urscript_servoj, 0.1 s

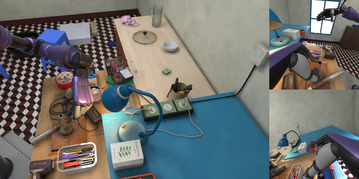R joints 54 37 -48 102 -92 47 -146, 749 -20 375, -28 77 -57, 91 41 10, 168, tips 26 -19 216, 37 182 218, 7 183 219, -22 184 213, -49 181 180. L joints -23 39 27 125 90 -77 -5, 415 421 160, -25 -57 -78, -92 40 0, 20, tips 29 -50 196, 29 -115 198, 11 -76 130, -18 -70 115, -37 -69 104. Torso joints 414. Camera 1103 37 1142, -35 58 -74, 85 53 2
servoj([0.9377, 0.6463, -0.8367, 1.7812, -1.6031, 0.8116, -2.5469]) # right
rq_move(0) # right
set_thumb([0.026, -0.019, 0.216]) # right
set_index([0.037, 0.182, 0.218]) # right
set_middle([0.007, 0.183, 0.219]) # right
set_ring([-0.022, 0.184, 0.213]) # right
set_little([-0.049, 0.181, 0.180]) # right
servoj([-0.4009, 0.6745, 0.4659, 2.1885, 1.5699, -1.3433, -0.0790]) # left
rq_move(225) # left
set_thumb([0.029, -0.050, 0.196]) # left
set_index([0.029, -0.115, 0.198]) # left
set_middle([0.011, -0.076, 0.130]) # left
set_ring([-0.018, -0.070, 0.115]) # left
set_little([-0.037, -0.069, 0.104]) # left
set_torso([0.414])

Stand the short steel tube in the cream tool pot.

set_thumb([0.026, -0.018, 0.216]) # right
servoj([-0.4027, 0.6726, 0.4611, 2.1940, 1.5678, -1.3422, -0.0757]) # left
rq_move(227) # left
set_thumb([0.029, -0.052, 0.196]) # left
set_index([0.029, -0.113, 0.198]) # left
